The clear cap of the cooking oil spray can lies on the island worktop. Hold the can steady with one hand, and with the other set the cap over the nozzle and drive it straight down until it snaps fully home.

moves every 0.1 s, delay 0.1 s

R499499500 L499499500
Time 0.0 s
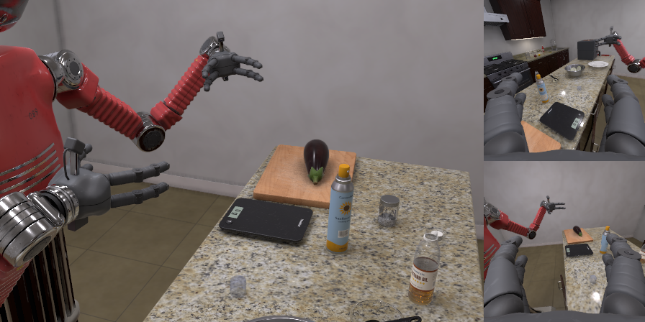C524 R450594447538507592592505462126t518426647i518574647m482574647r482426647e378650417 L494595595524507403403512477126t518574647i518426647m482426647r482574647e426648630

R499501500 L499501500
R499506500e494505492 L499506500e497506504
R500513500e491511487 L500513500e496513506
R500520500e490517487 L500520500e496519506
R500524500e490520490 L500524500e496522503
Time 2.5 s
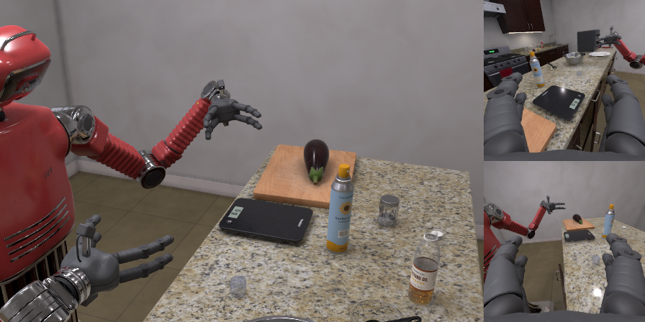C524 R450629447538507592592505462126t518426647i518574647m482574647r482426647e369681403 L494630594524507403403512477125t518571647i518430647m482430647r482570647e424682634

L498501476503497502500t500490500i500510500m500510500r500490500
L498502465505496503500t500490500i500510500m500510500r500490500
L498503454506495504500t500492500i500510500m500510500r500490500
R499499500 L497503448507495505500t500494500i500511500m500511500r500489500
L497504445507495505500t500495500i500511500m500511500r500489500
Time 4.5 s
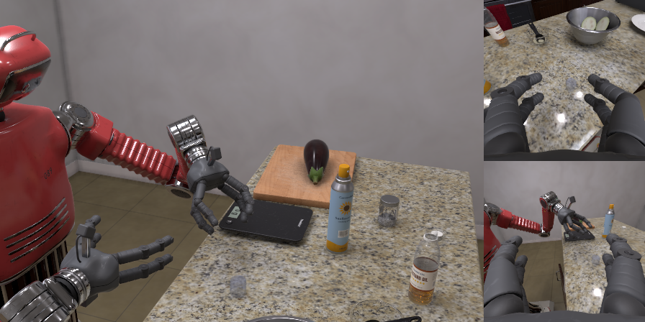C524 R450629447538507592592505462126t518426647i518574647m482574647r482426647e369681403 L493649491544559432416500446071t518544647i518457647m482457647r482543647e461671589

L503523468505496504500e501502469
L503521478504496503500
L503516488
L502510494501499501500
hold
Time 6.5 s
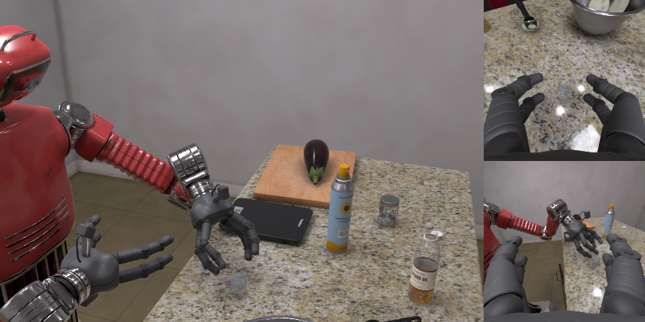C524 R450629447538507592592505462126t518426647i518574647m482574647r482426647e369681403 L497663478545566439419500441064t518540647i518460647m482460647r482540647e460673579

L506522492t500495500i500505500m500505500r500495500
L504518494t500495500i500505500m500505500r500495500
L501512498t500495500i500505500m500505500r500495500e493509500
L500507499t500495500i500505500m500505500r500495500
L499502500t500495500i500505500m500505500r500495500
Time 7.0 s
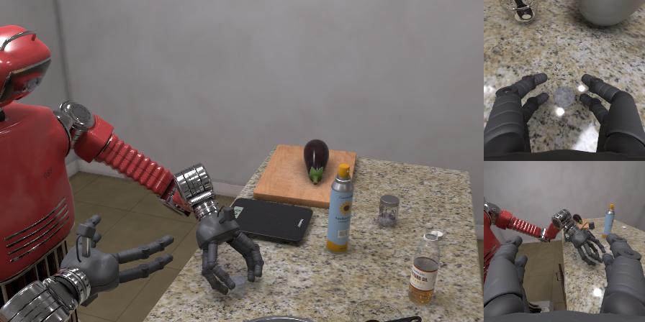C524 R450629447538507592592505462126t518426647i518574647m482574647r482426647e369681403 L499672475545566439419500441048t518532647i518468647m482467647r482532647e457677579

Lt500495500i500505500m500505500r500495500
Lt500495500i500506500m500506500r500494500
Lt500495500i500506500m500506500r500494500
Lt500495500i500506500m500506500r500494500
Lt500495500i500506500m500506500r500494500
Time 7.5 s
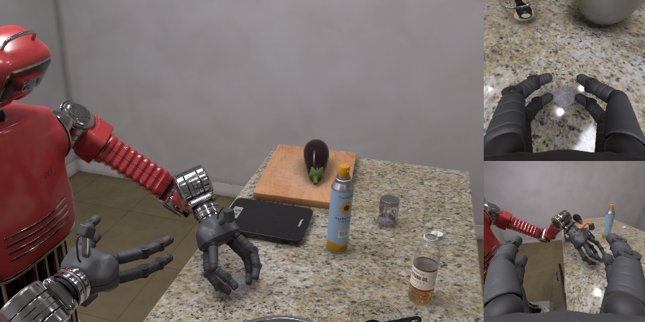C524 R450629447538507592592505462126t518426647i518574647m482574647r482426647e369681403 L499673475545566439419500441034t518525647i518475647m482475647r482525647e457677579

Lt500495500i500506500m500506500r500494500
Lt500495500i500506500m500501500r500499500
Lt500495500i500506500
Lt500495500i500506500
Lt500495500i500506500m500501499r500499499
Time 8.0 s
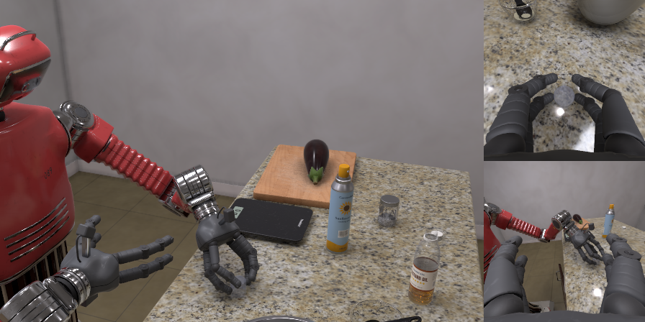C524 R450629447538507592592505462126t518426647i518574647m482574647r482426647e369681403 L499673475545566439419500441017t518517647i518483647m482475647r482525647e457677579

Lt500495500i500506500
Lt500495500i500506499
Lt500495500i500506500
Lt500495500i500506500
Lt500495500i500505500
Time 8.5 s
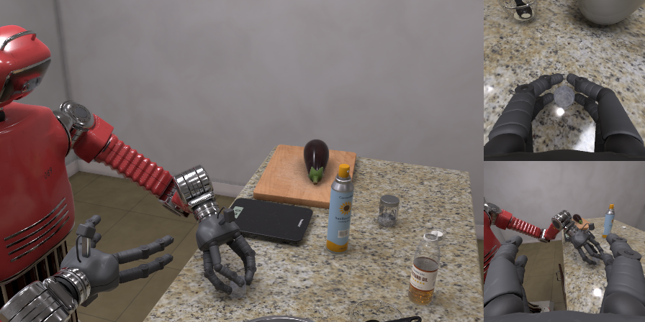C524 R450629447538507592592505462126t518426647i518574647m482574647r482426647e369681403 L499673475545566439419500441001t518509647i518492647m482475647r482525647e457677579

Lt500495500i500504500
Lt500496498i500508497m500509498r500491498
Lt500489493i500518489m500520493r500480493
Lt500495497i500510495m500511497r500489497
Lt500499499i500503498m500505499r500495499
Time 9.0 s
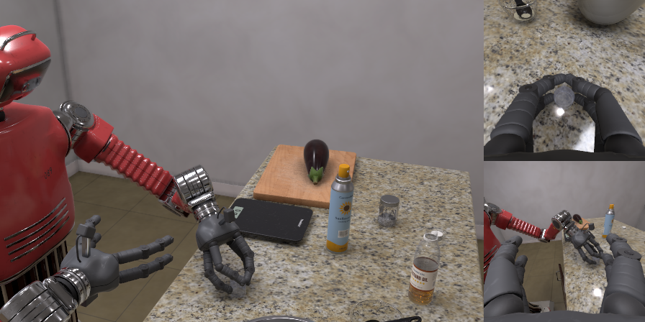C524 R450629447538507592592505462126t518426647i518574647m482574647r482426647e369681403 L499673475545566439419500441000t518506646i518495646m482477646r482522646e457677579

Lr500496499
Lt500499499
hold
hold
hold
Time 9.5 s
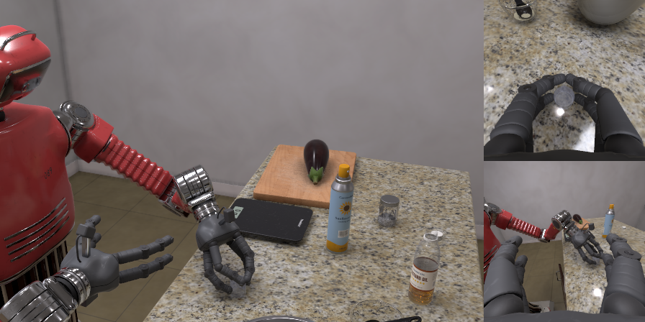C524 R450629447538507592592505462126t518426647i518574647m482574647r482426647e369681403 L499673475545566439419500441000t518508646i518495646m482476647r482523647e457677579

hold
hold
hold
hold
hold
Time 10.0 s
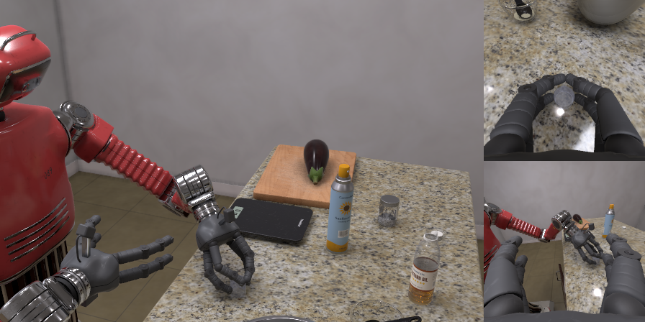C524 R450629447538507592592505462126t518426647i518574647m482574647r482426647e369681403 L499673475545566439419500441000t518508646i518495646m482476647r482523647e457677579

hold
hold
hold
hold
hold
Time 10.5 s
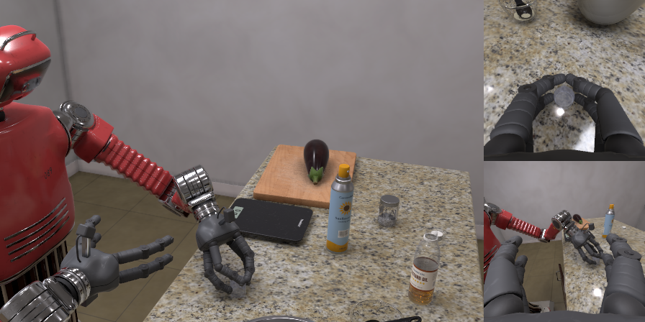C524 R450629447538507592592505462126t518426647i518574647m482574647r482426647e369681403 L499673475545566439419500441000t518508646i518495646m482476647r482523647e457677579

hold
hold
hold
hold
hold
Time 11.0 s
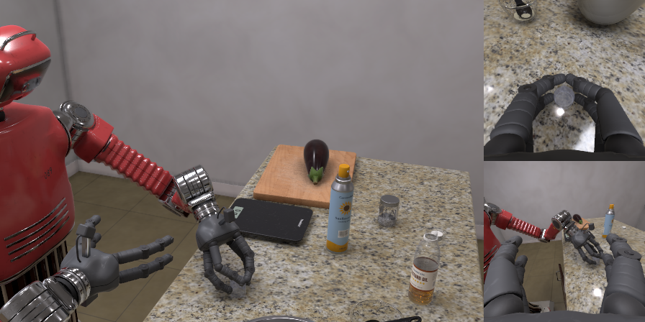C524 R450629447538507592592505462126t518426647i518574647m482574647r482426647e369681403 L499673475545566439419500441000t518508646i518495646m482476647r482523647e457677579

hold
hold
hold
Lt500497499
hold
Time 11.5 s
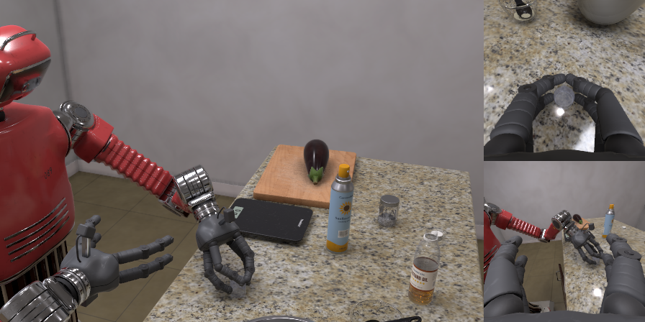C524 R450629447538507592592505462126t518426647i518574647m482574647r482426647e369681403 L499673475545566439419500441000t518507646i518495646m482476647r482523647e457677579

hold
Lt500498499
Rt500502500i500498500m500498500r500502500 L499498500
Rt500505500i500495500m500495500r500505500 L499494500
R500499501t500509500i500492500m500492500r500508500 L499488500
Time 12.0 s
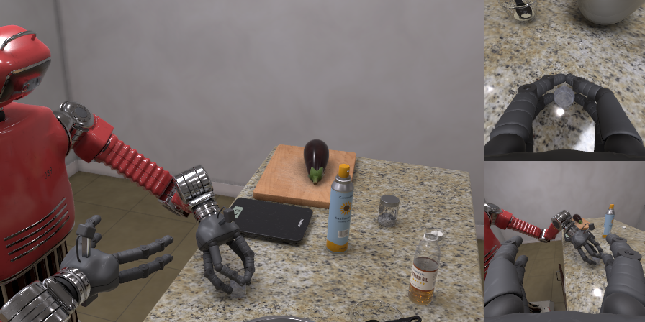C524 R450629447538507592592505462124t518430647i518570647m482570647r482430647e369681403 L499671475545566439419500441000t518507646i518494646m482476647r482523647e457677578

R503499504500501500500t500510500i500490500m500490500r500510500 L500478501
R509500508500502500500t500510500i500489500m500489500r500511500 L502469502
R519501515499504500500t500507500i500496500m500496500r500504500 L505457505500501500500
R528502521499507500500t500505500i500496500m500496500r500504500 L508451507
R536502528499509500500t500497500i500495500m500495500r500505500 L513447510500501500500e516471493
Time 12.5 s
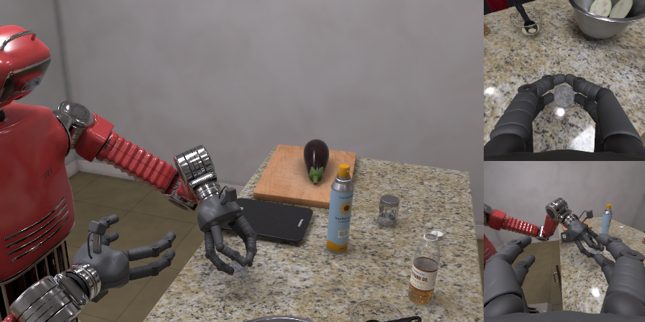C524 R458630452543508590590505457101t518442647i518560647m482560647r482440647e373681405 L501656477544566439419500442000t518507646i518494646m482476647r482523647e464667576

R540503531499509500500t500507502i500479501m500479501r500521501 L516449512500502500500e515472494
R541503532498509500500t500498500i500499500m500499500r500501500 L519453514
R542504532498510500500t500502499i500504499m500504499r500496499 L523454517500501500500
R541503532499510500500 L526457520
R542504532499510500500 L529459522500501500500
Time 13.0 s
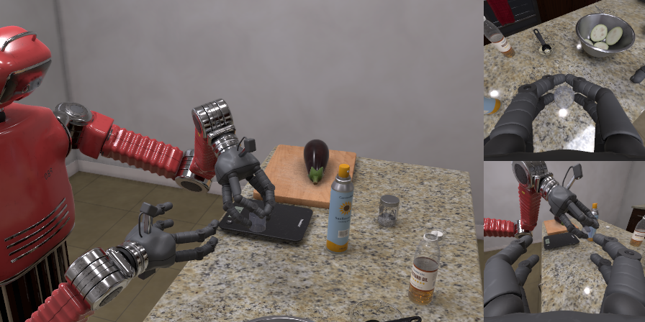C524 R482633470558510581581504442096t518443647i518556647m482556647r482444647e386681412 L514630485543566438417500443000t518507646i518494646m482476647r482523647e471652575

R542504531499510500500 L531465523e507475505
R542504531499510500500 L534467524499502500500e506476505
R541505531498510501500 L535471526e505477506
R542506532498510501500 L538473528500501499500e505476507
R542505532499510500500 L538479528e504477507
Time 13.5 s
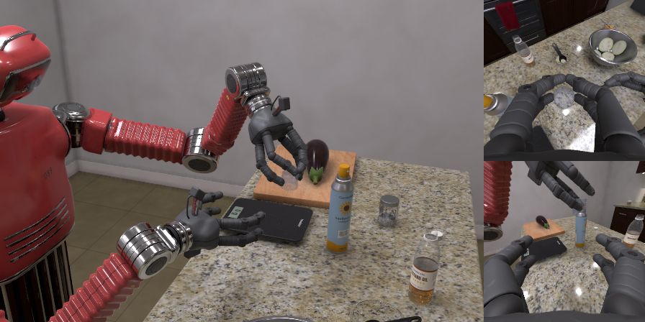C524 R502635484569513571572503430097t518444647i518557646m482557646r482443646e399679424 L530616497541566437416500446000t518507646i518494646m482476647r482523647e474638578

R542507532499510500500 L540481529500501499500e503477506
R542507531498510500500 L541485530
R542508530498510500500 L540490530500501500500
R543509530499511500500 L537495527
R542510530499510501500 L531499523
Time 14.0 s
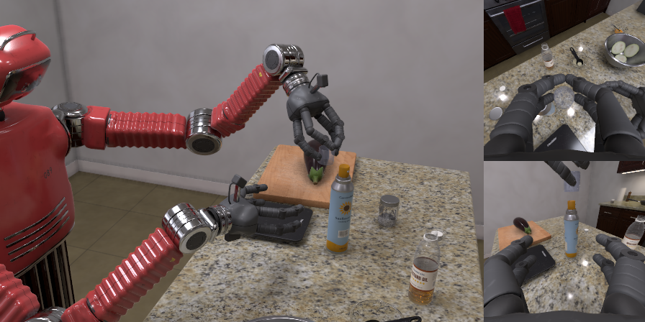C524 R527641501581514557557501418097t518444647i518557646m482557646r482443646e412675442 L553611513539566436415499447000t518507646i518494646m482476647r482523647e475626580

R538511527499509500500 L523503517500500499500
R534512523499509500500 L516505513
R529512519499508500500 L510507508
R522510514499506501500 L504505504500500500500
R514507508 L500502501
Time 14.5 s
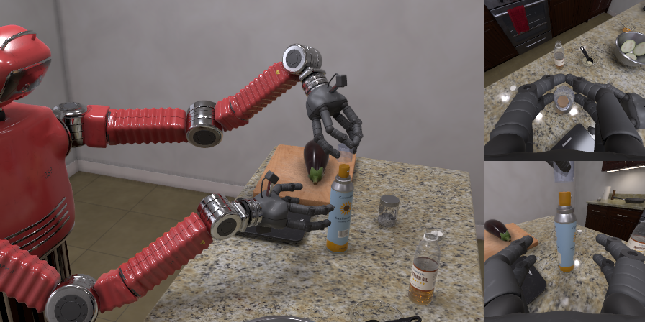C524 R541647510587516547548500412097t518444647i518557646m482557646r482443646e419670458 L559613517539566436415500448000t518507646i518494646m482476647r482523647e475623581

R507504504500502500500
R503501502
hold
hold
R499499500
hold
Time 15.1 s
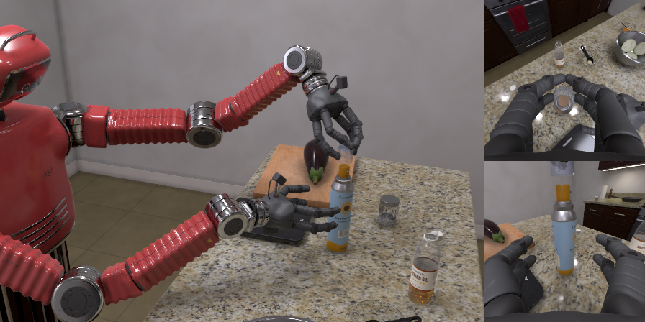C524 R544648511588516546546500411097t518444647i518557646m482557646r482443646e420669460 L559614517539566436415500448000t518507646i518494646m482476647r482523647e475624581

hold
hold
R498497501
hold
hold
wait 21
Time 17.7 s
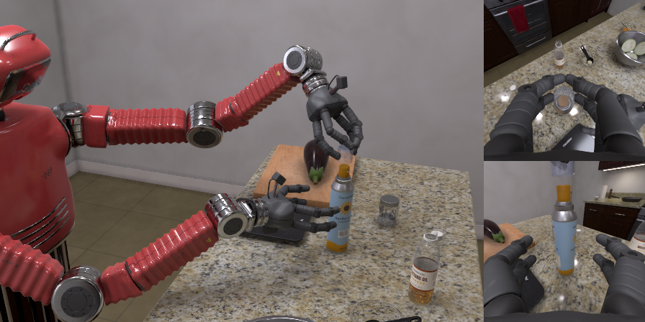C524 R543648511588516546546500411097t518444647i518557646m482557646r482443646e420669460 L559614517539566436415500448000t518507646i518494646m482476647r482523647e475624581

hold
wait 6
R505499503t500504500i500497500m500497500r500503500
R512501506t500507500i500494500m500494500r500506500
R521502511t500510500i500491500m500491500r500509500
R525503514t500509500i500489500m500489500r500511500
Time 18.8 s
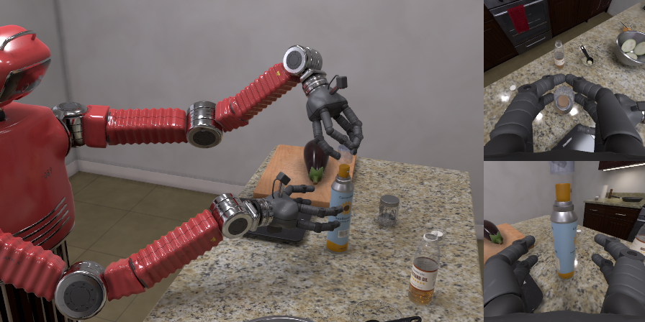C524 R548649514588516546546500411086t518450647i518552646m482552646r482448646e422664463 L559614517539566436415500448000t518507646i518494646m482476647r482523647e475624581

R523502514i500489500m500489500r500511500e515469512
R519502512t500504500i500488500m500488500r500512500e513470508
R513501506t500504500i500488500m500488500r500512500e509478506
R507499503500501500500t500506500i500488500m500488500r500512500e505486506
R502498502t500507500i500495500m500495500r500505500e502494503
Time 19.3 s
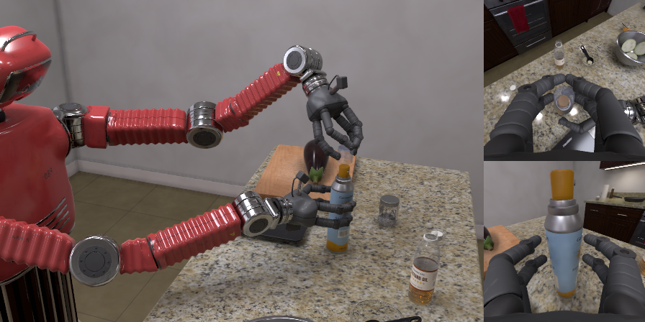C524 R558650518588516545546500411060t518459647i518535646m482535646r482465646e428652468 L559614517539566436415500448000t518507646i518494646m482476647r482523647e475624581

Rt500509500i500495500m500495500r500505500
R499499500t500505500r500500501
Rt500505500m500500501r500500501
Ri500497499m500496499r500504499
Rt500511497i500484496m500483496r500519495
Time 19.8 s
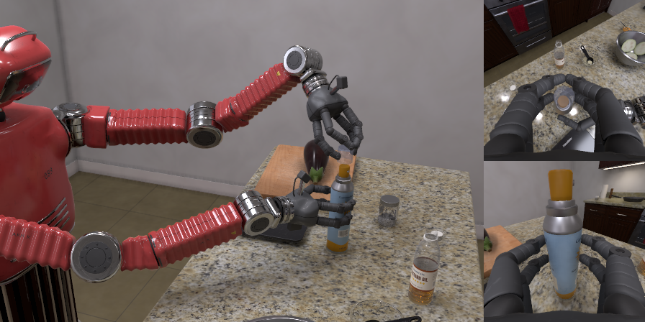C524 R558650518588516545545500411048t518467647i518531646m482531647r482467647e428651468 L559614517539566436415500448000t518507646i518494646m482476647r482523647e475624581

Rt500519494i500471490m500471490r500530490
Rt500521493i500469489m500469489r500532489
Rt500518495i500472491m500472491r500528491
Rt500516496i500476493m500475493r500526493
Rt500514497i500478494m500477494r500523494
Rt500513497i500479494m500479494r500522494
Rt500512497i500480495m500480495r500521495
Ri500481495m500481495r500520495
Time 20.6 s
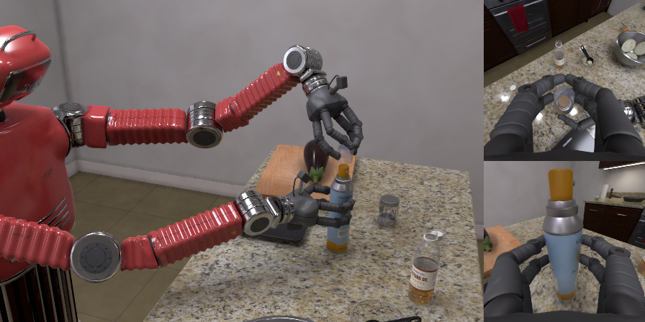C524 R558650518588516545545500411045t518469646i518530646m482530646r482469646e428651468 L559614517539566436415500448000t518507646i518494646m482476647r482523647e475624581

Rt500512497
hold
hold
hold
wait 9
L500501501
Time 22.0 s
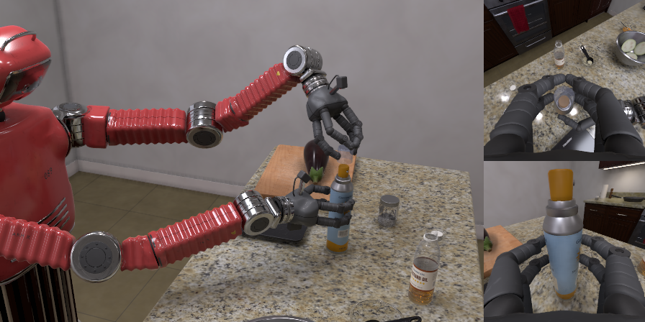C524 R558650518588516545545500411045t518469646i518530646m482530646r482469646e428651468 L559614517539566436415500448000t518507646i518494646m482476647r482523647e475624581

L500505501
L500511501
L499514500
L499513500
L499511500
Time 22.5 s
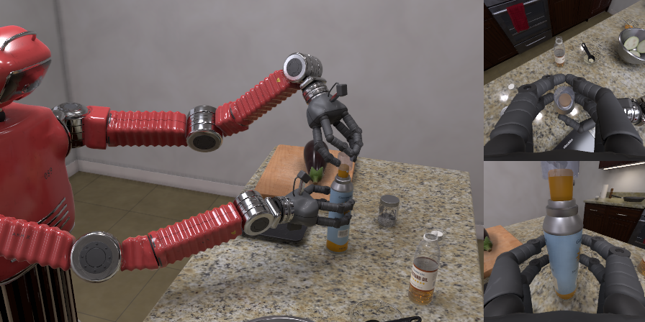C524 R558650518588516545545500411045t518469646i518530646m482530646r482469646e428651468 L560620518539566436415500448000t518507646i518494646m482476647r482524647e475628583

L499508500
L499506500
L499505500
L499505500
hold
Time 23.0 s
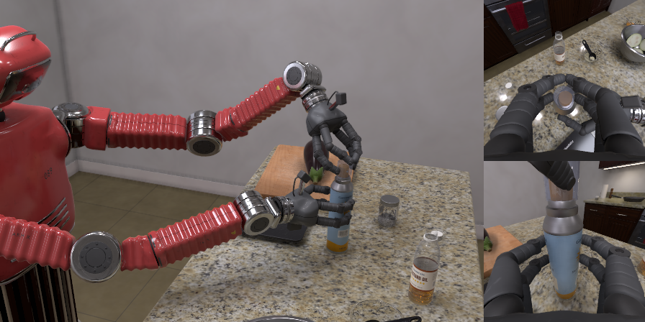C524 R558650518588516545545500411045t518469646i518530646m482530646r482469646e428651468 L560623517540565435415500448000t518507646i518494646m482476647r482523646e475631584

hold
hold
hold
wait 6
L499504501498500498500e499512501
L499506502494500496500
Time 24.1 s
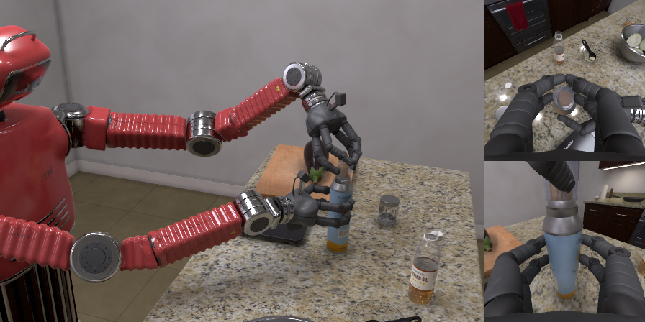C524 R558650518588516545545500411045t518469646i518530646m482530646r482469646e428651468 L560623517540565435415500448000t518507646i518494646m482476647r482523646e475632584

L498508503491500494500
L498506504488500493500
L498507504487501493500
L499509504487500493500
L499509503489500493500
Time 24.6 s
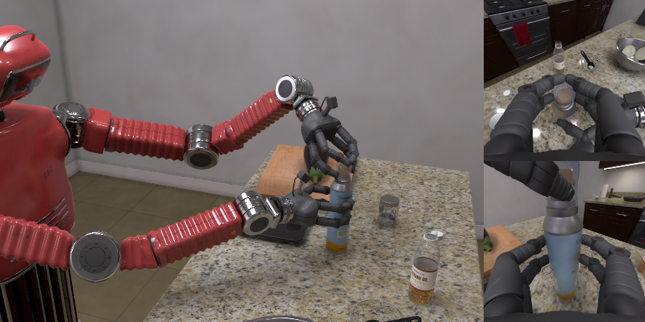C524 R558650518588516545545500411045t518469646i518530646m482530646r482469646e428651468 L559625518545547424414500448000t518507646i518494646m482477647r482524646e471648590

L499509503491500494500
L499510502
L500512501498500499500
L500514500t500494498i500509496m500510497r500489497
L501516500t500491496i500514493m500515495r500483495
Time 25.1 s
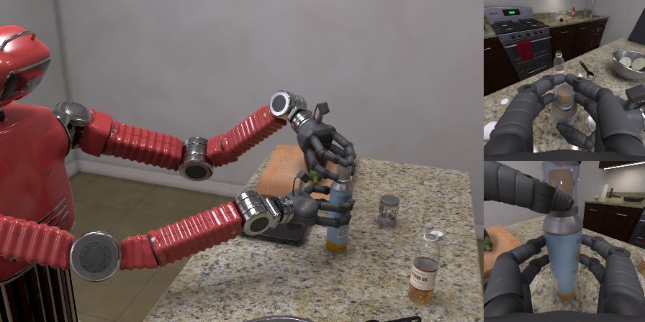C524 R557650518588516545545500411045t518469646i518530646m482530646r482469646e428651468 L558627519549534420415500448000t519507646i518495646m482477647r482524646e468655592

L501517501
L501518501
L502519500
L502518500
L502515500
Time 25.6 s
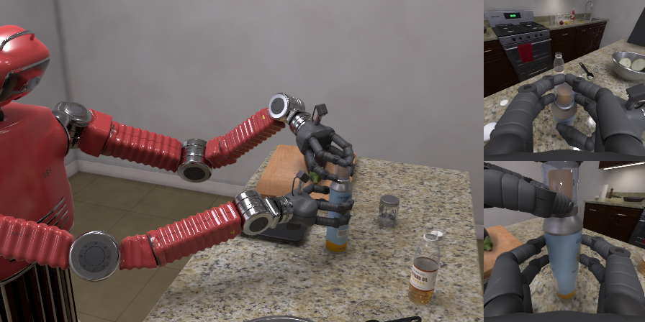C524 R557650518588516545545500411045t518469646i518530646m482530646r482469646e428651468 L558627519549533419415501448000t519507646i518495646m482478646r482524646e468656593

L502511500
L502505500
L501499500
L501496501
L500494501r500484495
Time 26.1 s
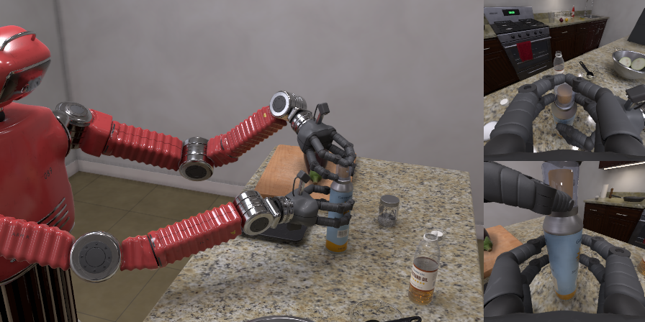C524 R558650518588516545545500411045t518469646i518530646m482530646r482469646e428651468 L559627519548536420414500448000t519506646i518495646m482478646r482524646e469654592

L499494501
hold
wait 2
Rt500509498i500485497m500486497r500515497 L499497501i500512494
Rt500503499i500495499m500495499r500505499 L499498501t500501498i500503497m500508497r500490497
Rt500499500i500501500m500501500r500499500 Lt500516501i500484501m500496500r500502500
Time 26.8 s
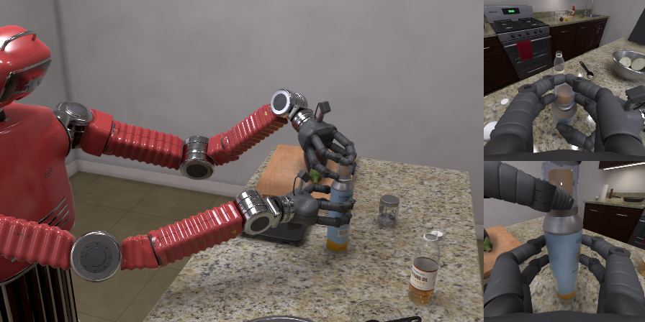C524 R558650518588516545545500411046t518468646i518530646m482530646r482468647e428651468 L559626519548536420415500448000t519507645i518495645m482478646r482524646e469653592

Lt500525501i500471501m500488500r500510500
R497499499i500501500m500501500 L498496501501500500500t500525502i500471502m500487501r500512500e501499496
R495498499t500499500r500499500 L497494502503500501500r500510500
R491497497t500497500i500502500m500503500r500497500 L496490503504500503500t500506500m500496500r500504500
R487496494t500492500i500508500m500508500r500493500 L496486506506500504500
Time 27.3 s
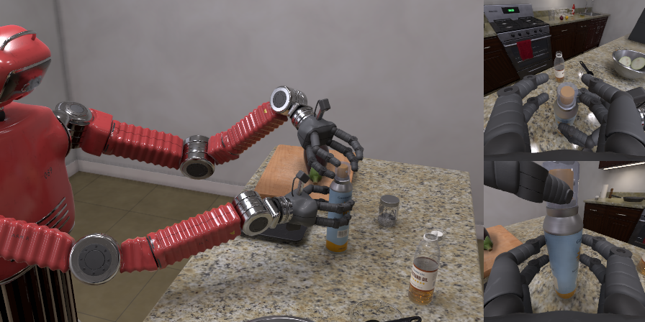C524 R556650517588516545545500411051t518465646i518533646m482533646r482465647e427653466 L558624520548540422415500448053t519535647i518466647m482465647r482535646e470651592

R482495491t500490500i500511500m500511500r500491500 L494480509509500505500i500499500
R478494489t500489500i500513500m500512500r500489500 L491475513511500507500
R474494487t500492500i500510500m500509500r500491500 L488473517513500508500
R472493487 L487474519513500508500
R476494489 L488477517512500507500
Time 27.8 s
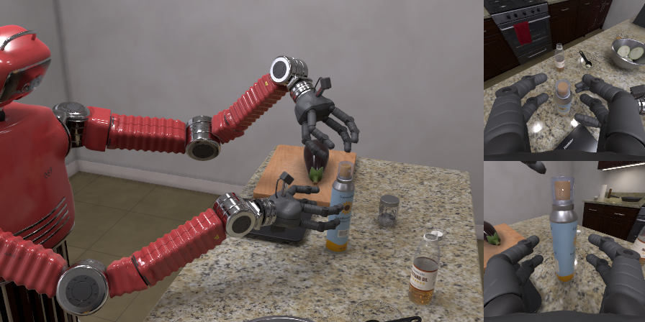C524 R545648512588516545545500411078t518453646i518547646m482547646r482453647e421666458 L554614527542558431414500448054t519535647i518465647m482465646r482535646e474634593

R481495491 L490481515510500506500
R487496494 L494488510507500504500
R492497497 L496493506504500502500
R496498499
hold
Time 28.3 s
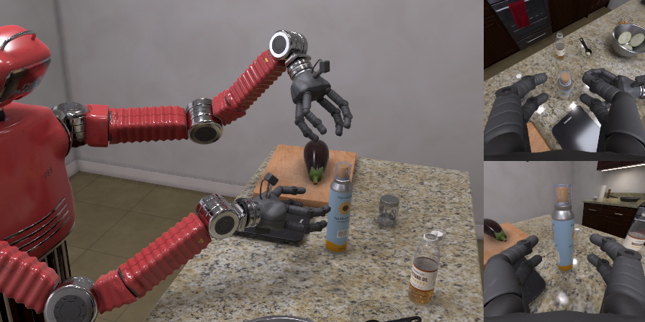C524 R539647509588516545545500411079t518452646i518548646m482547646r482452647e418671455 L551609532538568438415500448054t519535647i518465647m482465646r482535646e474625592

hold
L499498501
hold
hold
hold
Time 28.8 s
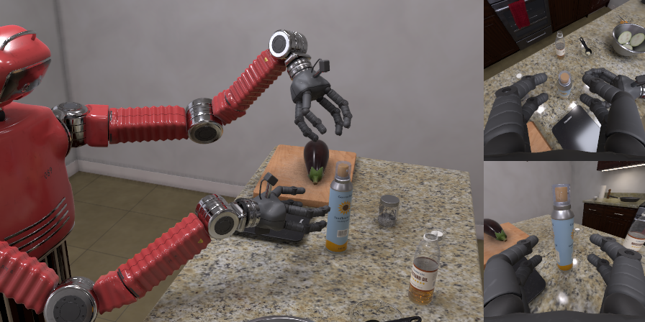C524 R539647509588516545545500411079t518452646i518548646m482547646r482452647e418671455 L551608532538568437414500448054t519535647i518465647m482465646r482535646e474625592

hold
hold
hold
hold
hold
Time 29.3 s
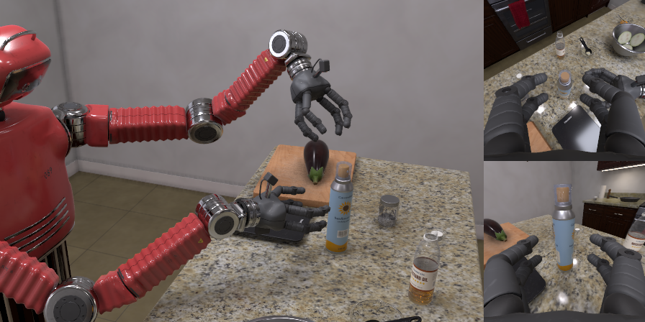C524 R539647509588516545545500411079t518452646i518548646m482547646r482452647e418671455 L551608532538568437415500448054t519535647i518465647m482465646r482535646e474625592

hold
hold
hold
hold
hold
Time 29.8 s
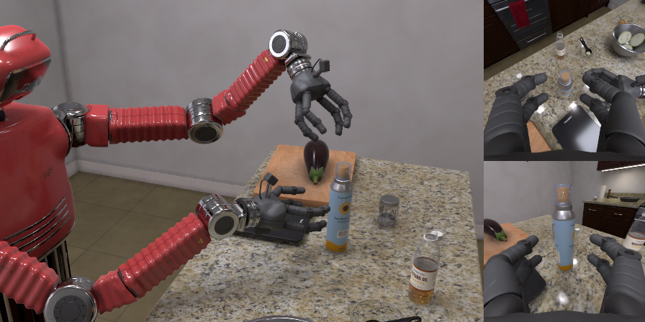C524 R539647509588516545545500411079t518452646i518548646m482547646r482452647e418671455 L551608532538568437415500448054t519535647i518465647m482465646r482535646e474625592

hold
hold
hold
hold
hold
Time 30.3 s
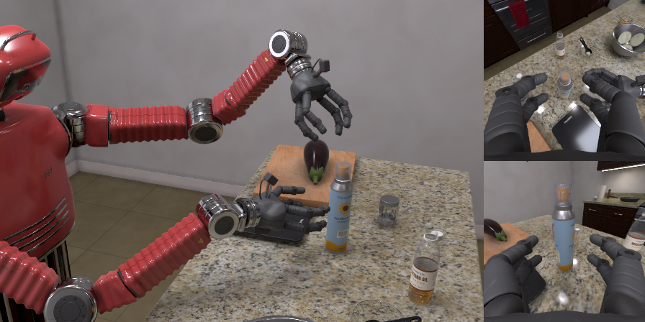C524 R539647509588516545545500411079t518452646i518548646m482547646r482452647e418671455 L551608532538568437415500448054t519535647i518465647m482465646r482535646e474625592

hold
hold
hold
hold
hold
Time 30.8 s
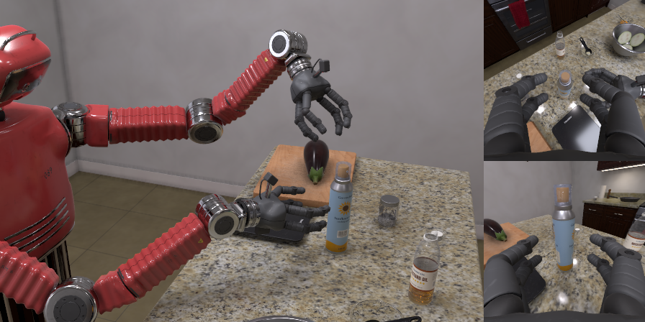C524 R539647509588516545545500411079t518452646i518548646m482547646r482452647e418671455 L551608532538568437415500448054t519535647i518465647m482465646r482535646e474625592

done
